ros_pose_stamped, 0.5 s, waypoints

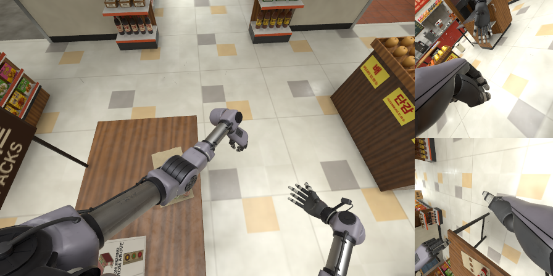R 541 -214 191, 11 99 -11, 47 -15 -87, 15, tips 57 104 74, 30 141 100, 5 126 123, -20 145 98, -39 100 104. L 603 88 172, 0 1 -100, -14 99 1, 4, tips 15 -37 124, 21 -57 125, 5 -57 125, -11 -40 66, -27 -38 60. Base. Head 30 62. Camera 216 32 960, 41 23 -88, 50 -87 0
right_pose: {position: {x: 0.5410, y: -0.2142, z: 0.1913}, orientation: {x: -0.730, y: -0.144, z: -0.203, w: 0.637}}
right_gripper: {position: 0.0151}
right_thumb: {thumb_x: 0.0569, thumb_y: 0.1035, thumb_z: 0.0743}
right_index: {index_x: 0.0300, index_y: 0.1408, index_z: 0.1003}
right_middle: {middle_x: 0.0050, middle_y: 0.1264, middle_z: 0.1227}
right_ring: {ring_x: -0.0201, ring_y: 0.1446, ring_z: 0.0978}
right_little: {little_x: -0.0394, little_y: 0.1003, little_z: 0.1038}
left_pose: {position: {x: 0.6032, y: 0.0875, z: 0.1718}, orientation: {x: -0.072, y: 0.997, z: 0.003, w: 0.001}}
left_gripper: {position: 0.0044}
left_thumb: {thumb_x: 0.0152, thumb_y: -0.0373, thumb_z: 0.1241}
left_index: {index_x: 0.0213, index_y: -0.0568, index_z: 0.1253}
left_middle: {middle_x: 0.0050, middle_y: -0.0567, middle_z: 0.1252}
left_ring: {ring_x: -0.0113, ring_y: -0.0401, ring_z: 0.0661}
left_little: {little_x: -0.0271, little_y: -0.0378, little_z: 0.0595}
base: {forward: 0.0000, left: 0.0000, turn_left: 0.000}
head: {pan: 0.522, tilt: 1.081}

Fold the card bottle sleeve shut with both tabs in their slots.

right_gripper: {position: 0.0000}
right_thumb: {thumb_x: 0.0571, thumb_y: 0.1036, thumb_z: 0.0742}
right_index: {index_x: 0.0299, index_y: 0.1435, index_z: 0.0966}
right_middle: {middle_x: 0.0050, middle_y: 0.0898, middle_z: 0.1314}
right_ring: {ring_x: -0.0199, ring_y: 0.1446, ring_z: 0.0979}
right_little: {little_x: -0.0334, little_y: 0.0717, little_z: 0.1104}
left_gripper: {position: 0.0045}
left_thumb: {thumb_x: 0.0153, thumb_y: -0.0373, thumb_z: 0.1241}
left_index: {index_x: 0.0217, index_y: -0.0571, index_z: 0.1250}
left_middle: {middle_x: 0.0050, middle_y: -0.0570, middle_z: 0.1251}
left_ring: {ring_x: -0.0113, ring_y: -0.0401, ring_z: 0.0662}
left_little: {little_x: -0.0271, little_y: -0.0378, little_z: 0.0600}
